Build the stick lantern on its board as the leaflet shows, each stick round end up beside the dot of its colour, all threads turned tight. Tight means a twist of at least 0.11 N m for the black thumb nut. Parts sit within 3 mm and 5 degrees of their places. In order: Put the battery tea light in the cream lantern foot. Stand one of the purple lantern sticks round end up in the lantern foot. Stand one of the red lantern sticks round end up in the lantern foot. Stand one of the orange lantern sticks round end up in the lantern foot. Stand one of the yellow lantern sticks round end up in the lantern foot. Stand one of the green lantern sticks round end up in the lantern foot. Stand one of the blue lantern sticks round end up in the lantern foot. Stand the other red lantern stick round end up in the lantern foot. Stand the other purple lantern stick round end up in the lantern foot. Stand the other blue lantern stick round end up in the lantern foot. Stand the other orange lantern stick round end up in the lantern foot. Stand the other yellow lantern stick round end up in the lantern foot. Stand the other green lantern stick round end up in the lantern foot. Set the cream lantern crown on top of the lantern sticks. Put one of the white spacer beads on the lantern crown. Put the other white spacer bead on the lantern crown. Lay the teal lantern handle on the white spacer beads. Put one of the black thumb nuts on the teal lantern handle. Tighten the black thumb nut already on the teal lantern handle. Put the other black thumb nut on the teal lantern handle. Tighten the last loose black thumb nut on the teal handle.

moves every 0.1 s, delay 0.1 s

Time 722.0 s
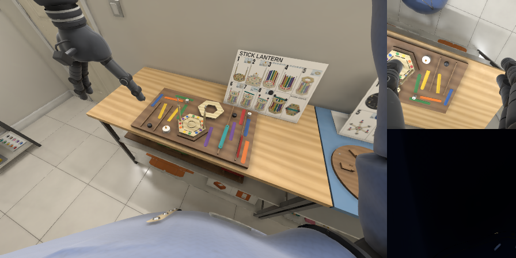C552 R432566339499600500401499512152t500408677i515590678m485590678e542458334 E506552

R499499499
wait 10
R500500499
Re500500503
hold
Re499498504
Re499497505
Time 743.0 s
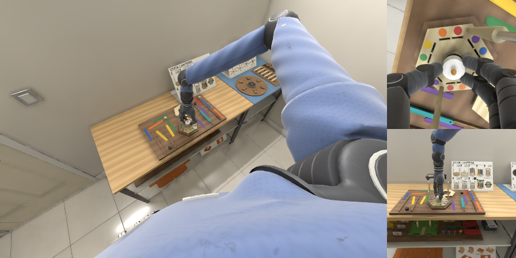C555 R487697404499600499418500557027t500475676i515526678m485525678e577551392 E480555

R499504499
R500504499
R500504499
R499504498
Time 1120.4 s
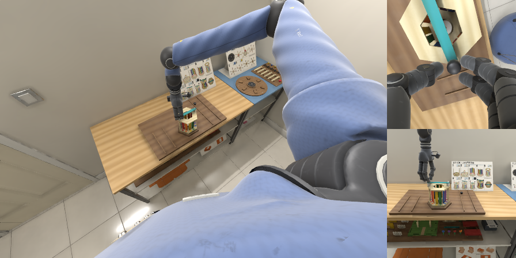C555 R473666395499600501527501404025t500475677i515523678m485524678e574540393 E480555

R497499498501453500500
R499500497500453500500e496490499
R499497498500453500500
R500498498500452500500
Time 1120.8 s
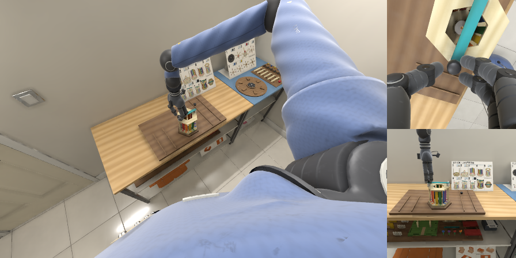C555 R472667395499600501584501446025t500476677i515523678m485524678e570535393 E480555

R499498497500451500500
R499499497500451500500e495489500
R499498497500451500500
R500498498500451500500
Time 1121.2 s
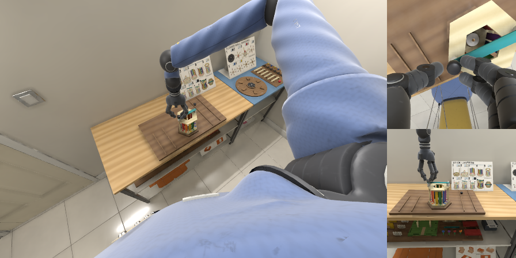C555 R472668394499600501599501517025t500476677i515523678m485524678e568531393 E480555

R501500497500451500500e493487498
R501499498501451500500
R500499498500452500500
R500500498500462500500t500506500i500495500m500496500
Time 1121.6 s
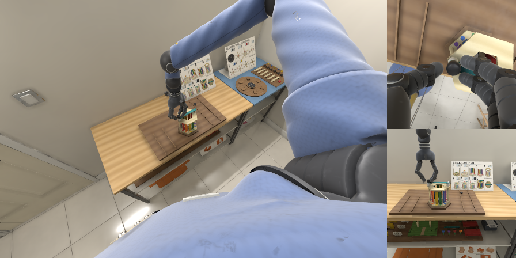C555 R472667394499600501561500580025t500475677i515523678m485524678e565524392 E480555

R500500498500481500500
Rt500506500i500495500m500496500
Rt500506500i500494500m500495500
Rt500501499i500499499
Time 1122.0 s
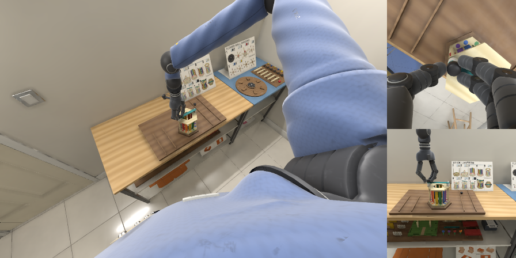C555 R472668394499600501538500593016t500481677i515519678m485520678e564522392 E480555

Rt500502499i500498499m500499500
Rt500505498i500497499m500498499
Rt500508497i500494498m500496498
R499498499500509500500t500509497i500494498m500494498
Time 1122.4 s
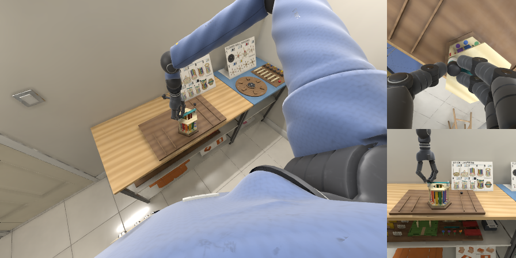C555 R472668394499600501538500592014t500482677i515518678m485519678e564522392 E480555

R499498499500529500500i500494498
R499499500500544500500t500508497m500494498e506513502
R499499500500549500500
R498498500500550500500
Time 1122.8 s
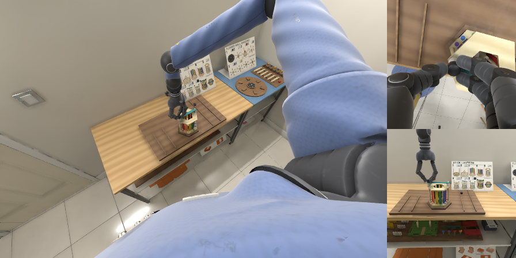C555 R472668394499600501577500564012t500483677i515517678m485519678e566526392 E480555

R498499499500549500500
R499498500501549500500e505514501
R499498500501550500500
R499498499500549500500
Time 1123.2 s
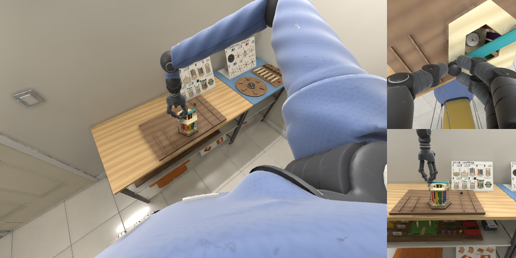C555 R472668395499600501600501494012t500483676i515517678m485519678e568532393 E480555

R499499499500549500500e506513501
R500499500500548500500
R500499500500547500500
R501499499500547500500e507512500
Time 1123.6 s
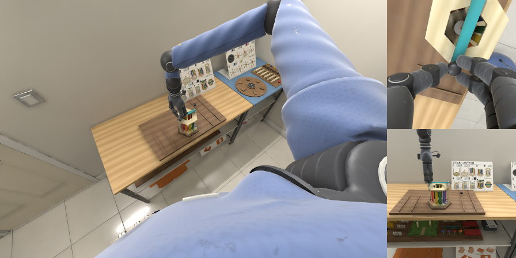C555 R472668395499600501570501428012t500483676i515517678m485519678e571538393 E480555

R500498499500547500500
R500499499500547500500
R500499498500547500500e506512500
R500499498500547500500
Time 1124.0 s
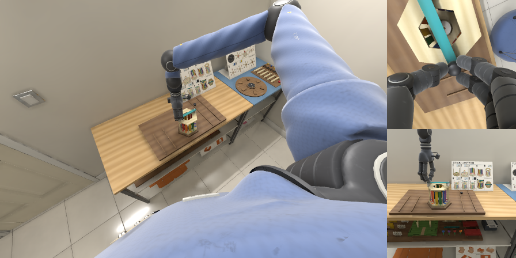C555 R473668395499600501505501400012t500483676i515517678m485519678e573543393 E480555

R500499498500548500500
R501499498500548500500
R501499498500547500500e505509500
R500499498500547500500
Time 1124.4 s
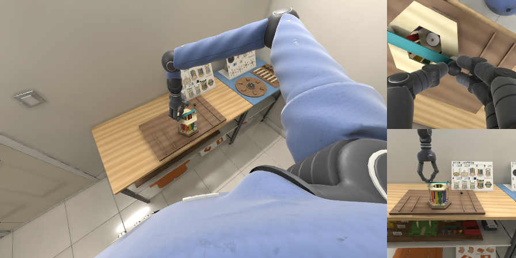C555 R473669395499600501437500422012t500483676i515517678m485518678e576549393 E480555

R499499497500547500500
R499499497500547500500
R499499498500547500500e504510499
R499499498500547500500
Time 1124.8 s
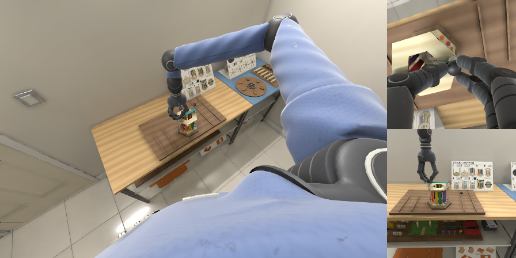C555 R474668395499600501402499482011t500483676i515517678m485518678e577553392 E480555

R499499497500547500500e504509499
R499499497500547500500
R499499497500547500500
R498499498500547500500e503509499
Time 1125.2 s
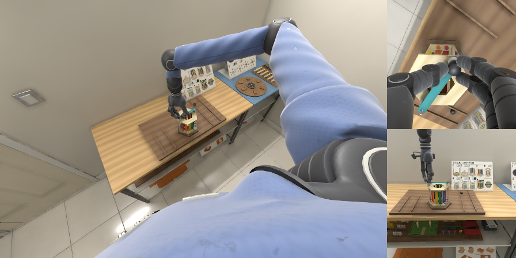C555 R474668394499600501414499552011t500483676i515517678m485518678e578555392 E480555

R498499498501545500500
R498499498501529500500
R499499499500511500500
R500499499
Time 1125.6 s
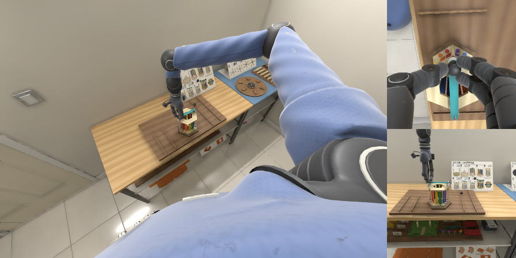C555 R473668394499600501452499588011t500483676i515517678m485518678e578559392 E480555

hold
Rt500506498i500496498m500495498
Rt500502499i500498499m500498499
Rt500499500i500501500m500501500
Rt500498500i500502500m500502500
Rt500497500i500504500m500504500
Rt500496500i500505500m500505500
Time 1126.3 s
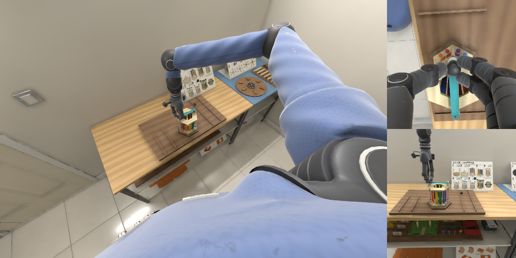C555 R473668394500600501453499588014t500481677i515518678m485519678e578559392 E480555

Rt500494500i500505500
Rm500501500
R499498498500498500500
R500498499500482500500
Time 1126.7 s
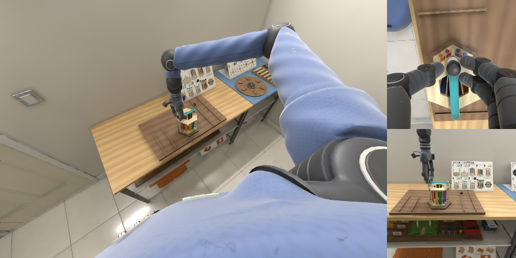C555 R473668394499600501453499588025t500476677i515523678m485524678e578559392 E480555

R500497500500463500500e502493500
R500497500500455500500
R499497500500453500500e501491500
R500498500500453500500
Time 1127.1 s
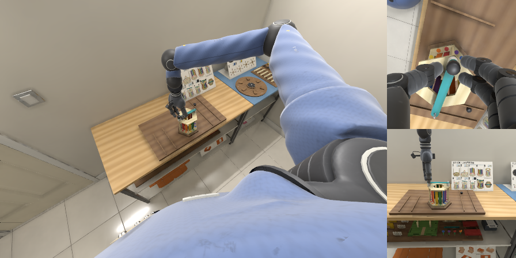C555 R474668394499600501418499558026t500475677i515524678m485523678e578557392 E480555

R499498500501453500500e498490501
R499500499501453500500m500501500
R499498500500453500500
R499497500500453499500
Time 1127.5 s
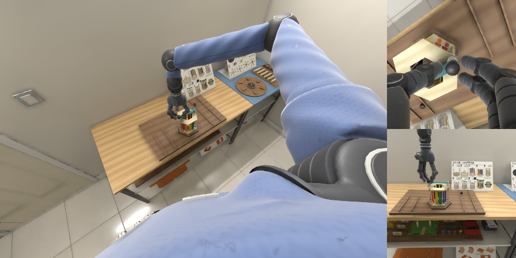C555 R474667395499600501401499490026t500475677i515524678m485523678e577552392 E480555

R499499499500452499500
R498499500500453500500e498487501
R498498500500453500500
R498498499500453500500
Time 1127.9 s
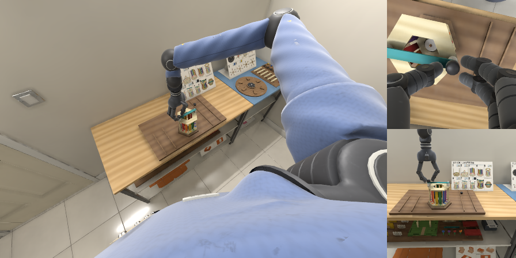C555 R473668395499600501432500426026t500475677i515524678m485524678e576548393 E480555

R499499498500453500500
R499498499500453500500e496490500
R498498499501453500500
R498498498501453500500
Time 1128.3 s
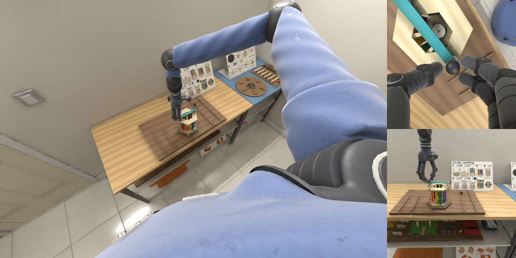C555 R473667395499600500498500400026t500475677i515524678m485524678e574543393 E480555

R498498498500453500500e495490500
R498499498500453499500
R498499498500453500500
R498499497500452500500e496491500
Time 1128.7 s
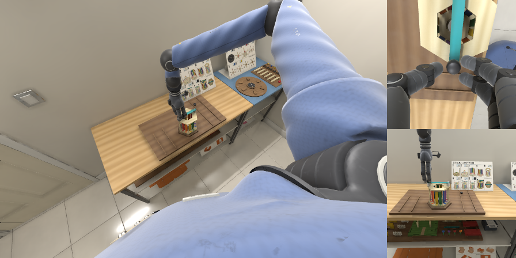C555 R472668395500600501564501424026t500475677i515524678m485524678e571538393 E480555

R500498497500452500500
R499498497500451500500e495487499
R499499498500451500500
R499498498500451500500
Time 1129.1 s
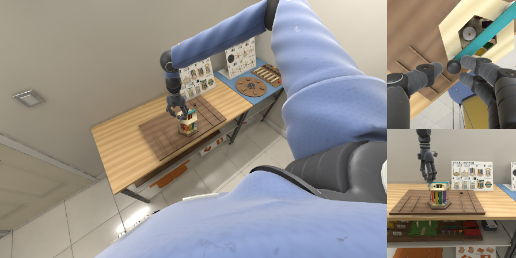C555 R472668394499600501599501487026t500475677i515524678m485524678e569533393 E480555

R500498498500451500500e495487499
R501499497500451500500
R501499497500451500500
R501500497500452500500
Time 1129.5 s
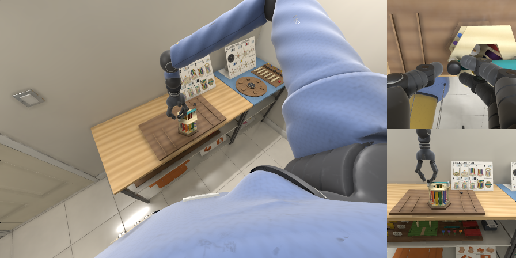C555 R472667394499600501581500558026t500475677i515524678m485524678e566527392 E480555

R500500498500460500500t500505500i500496500m500496500e494490499
R500499499500479500500
Rt500505500i500496500
R500499498t500505500i500495500m500496500
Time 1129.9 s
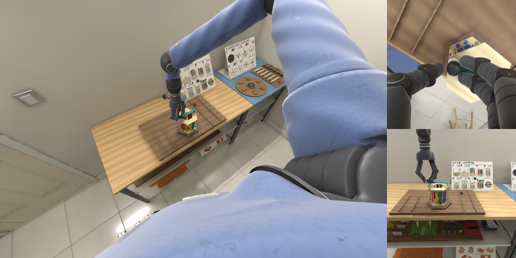C555 R472668394499600501538500592021t500478677i515521678m485521678e564522392 E480555

R499499498500500500500t500505500m500496500
Rt500505500i500499500m500496500
Rt500502499i500499500m500499500
Rt500504498i500497499m500497499
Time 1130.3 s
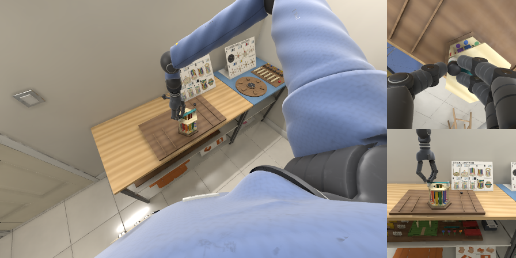C555 R472668394499600500538500593014t500482677i515518678m485519678e564523392 E480555

Rt500505497i500496498m500496498
hold
R500499499501508500500t500505498i500495498m500495498
R499499499501527500500
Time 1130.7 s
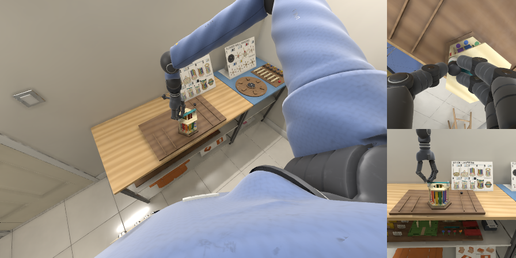C555 R472668394499600500538500593012t500483676i515517677m485519678e564523392 E480555

R499499499500543500500i500497500
R498499500500549500500m500495499
R499499500500550500500t500507498i500496499m500494498e505514501
R499499500500549500500i500495498
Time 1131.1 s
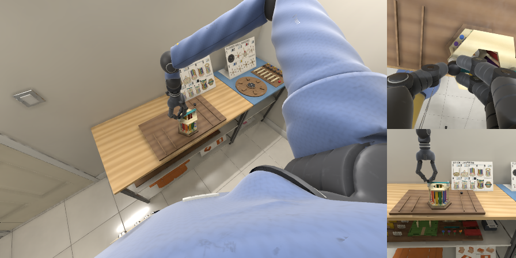C555 R472668394499600501581500558012t500483676i515517678m485518678e566528393 E480555

R499499500500549500500m500494498
R499499500500549500500
R499499500500550500500e505513501
R499500499501549500500
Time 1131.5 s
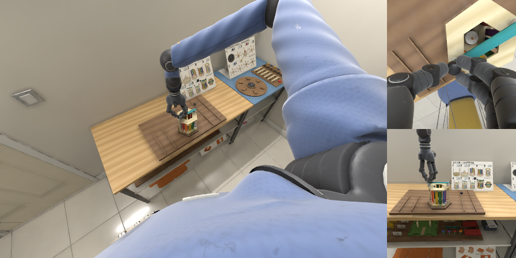C555 R472667395499600500599501487011t500484676i515516677m485518678e569533393 E480555

R500500499501548500500
R500499499500548500500
R500500500500547500500e505514500
R500500499500547500500
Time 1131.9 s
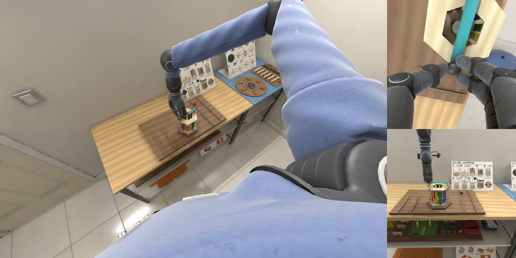C555 R472667395499600501564501423010t500484676i515516677m485518677e572539393 E480555

R500499499500547500500e505512500
R500499499500547500500
R500500498500547500500
R500500498500547500500t500503499i500498500m500497500e506512500
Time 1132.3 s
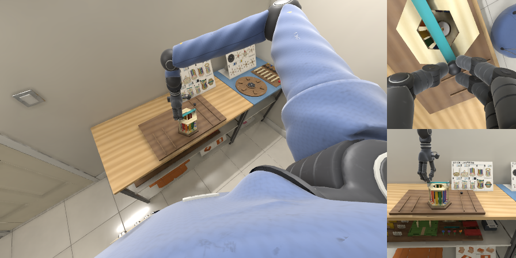C555 R473668396499600501498501400010t500484676i515516677m485517677e574544393 E480555

R501500498500547500500
R500500498500547500500
R500500497500547500500
R500500497500548500500
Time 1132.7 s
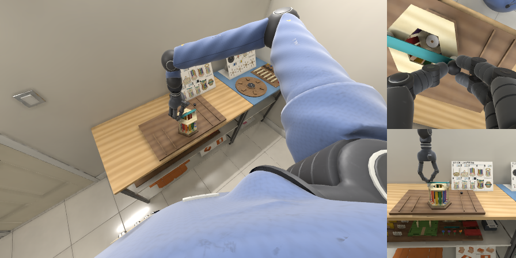C555 R473668396499600501433500426011t500483676i515516678m485517678e576550393 E480555

R500500497501548500500e504509499
R499500497501547500500
R499500497500547500500e504509499
R499500497500547500500
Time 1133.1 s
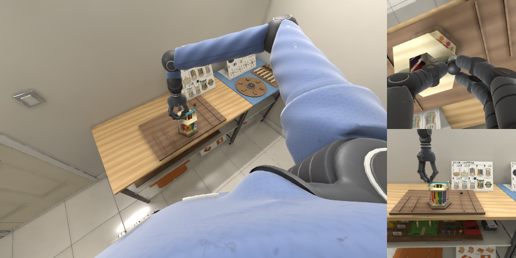C555 R474669395499600501401500489011t500483677i515516678m485517678e577554392 E480555

R498500497500547500500e504510499
R498500498500547501500
R498500498500547500500e503509499
R498500498500546500500
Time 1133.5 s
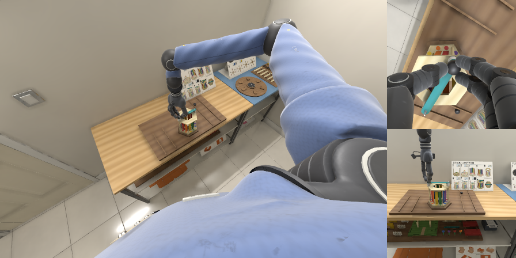C555 R474667394499600501418499558011t500483677i515515678m485517678e578557392 E480555

R498500498500531500500
R500501499500512500500
R500501499
hold
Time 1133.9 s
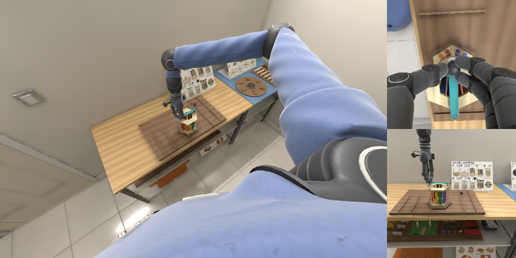C555 R473668394499600500452499588010t500483676i515514677m485517678e578559392 E480555

R500499499500500500500
hold
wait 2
R499499499500500500500
hold
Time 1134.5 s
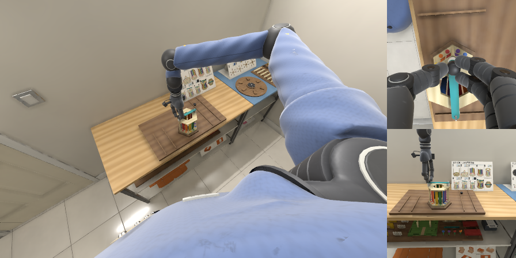C555 R473668394499600500453499588010t500483676i515515677m485517678e578559392 E480555

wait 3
R500499499t500502499m500499499
Rt500501500m500499500
Rt500499500i500501500m500501500
Rt500497500i500503500m500503500
Rt500496500i500505500m500504500
Rt500492500i500508500m500507500
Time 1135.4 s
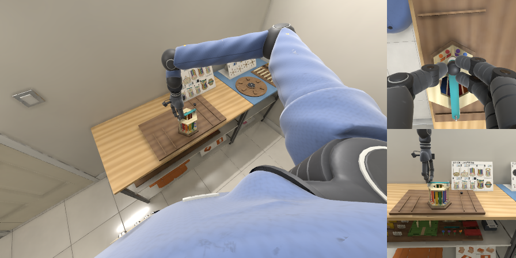C555 R473667394499600500453499589012t500482677i515515677m485518678e579559392 E480555

Ri500508501m500505500
R499498498i500505501m500503500
hold
hold
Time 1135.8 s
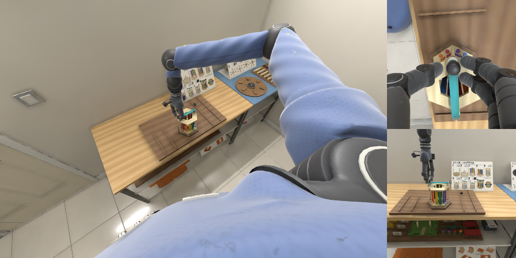C555 R473668394499600500453499588027t500475677i515524678m485524678e579559392 E480555

R500498499501491500500
R500498499501473500500
R500498500501460499500
R500499500500455499500e498491501
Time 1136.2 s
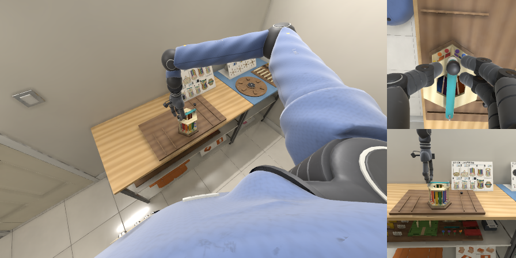C555 R473667394499600501437499578027t500474677i515524678m485524678e579559392 E480555

R500499500500454500500
R499498500500453500500
R500498500500452500500
R499499500500453500500e497491501
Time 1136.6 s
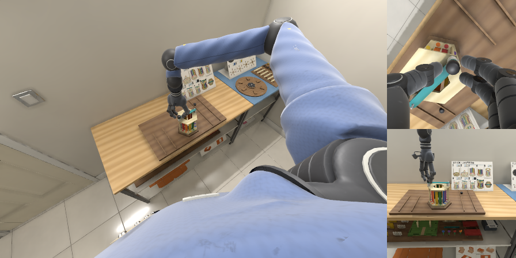C555 R474667395499600501402499519027t500474677i515524678m485524678e578555392 E480555

R499499499500453500500
R498498500500453500500
R499500500501453499500e496493501
R499501499501458500500
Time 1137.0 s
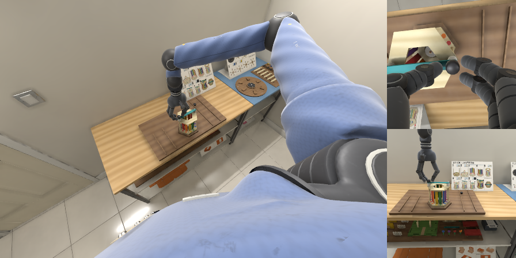C555 R473667395499600500414499450027t500474677i515524678m485524678e577551392 E480555

R498501499500476500500e498492501
R500501499e497491502
Re497494500
hold
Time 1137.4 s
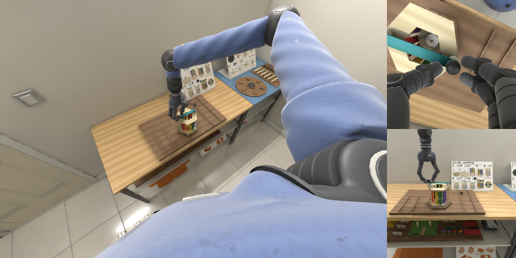C555 R473668395499600501440500420027t500474677i515524678m485524678e575547393 E480555

hold
hold
hold
Rt500504500i500496500m500495500
Rt500505500i500495500
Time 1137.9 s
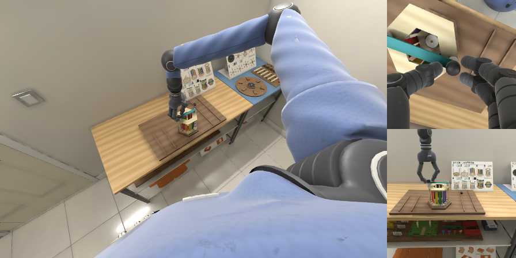C555 R473668395499600501439500421027t500474676i515524678m485524678e575546393 E480555

Ri500495500m500495500
Rt500505500i500495500m500495500
Rt500505500i500495500m500495500
Ri500499500m500495500
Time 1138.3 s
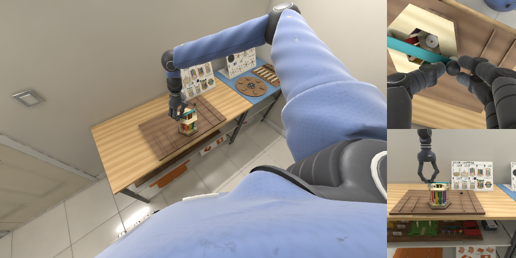C555 R473668395499600501439500421016t500480677i515519678m485518678e575546393 E480555

Rt500502499i500497499m500498499
Rt500508496i500493497m500494497
Rt500513494i500488495m500490495
Rt500511496i500491497m500492497
R500499499500501500500m500492497
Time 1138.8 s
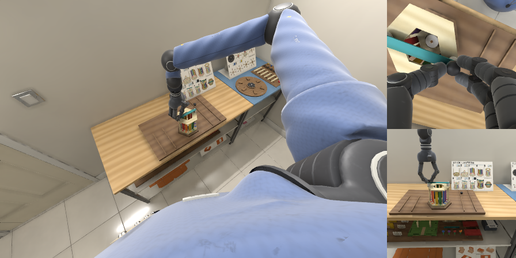C555 R473668395499600501439500421012t500482676i515517678m485516678e575546393 E480555

R500499499500508500500t500512496i500491497m500491497e500496500
R500499498500515500500t500513495i500489496m500489496e497490500
R500499498500518500500t500514494
R500499498500518500500i500489496e503500500
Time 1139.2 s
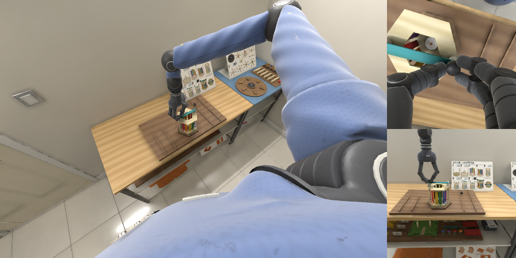C555 R473668395499600501428500430012t500482676i515517678m485517678e574543393 E480555

R500499498500518500500
R500499498500518500500
R500499497500514500500
R499499498500509500500
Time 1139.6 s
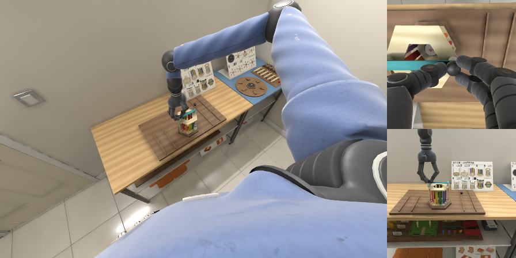C555 R474669395499600501413500451012t500482676i515517678m485517678e574544393 E480555

R499499498500506500500
R499499498500506500500
R500499498500507500500
R500499498500508500500
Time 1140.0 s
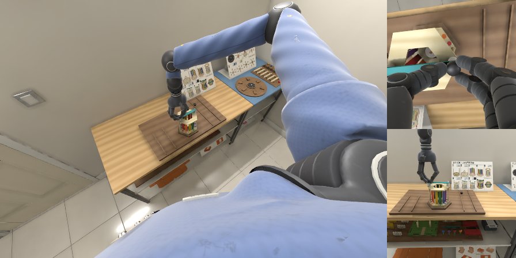C555 R474669395499600501408500460012t500482676i515516678m485517678e575545393 E480555

R499499498500511500500
R499499498500516500500
R499499498500518500500i500491497m500486495e502503500
R499499499500518500500e498493500
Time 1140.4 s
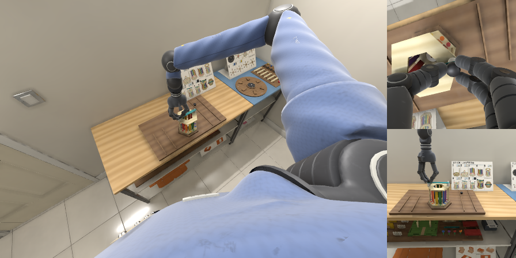C555 R474669395499600501402500479011t500482676i515515677m485518678e575547393 E480555

R499499499500518500500e496489500
R499499499500519500500
R500499499500519500500e503501500
R500499499500518500500
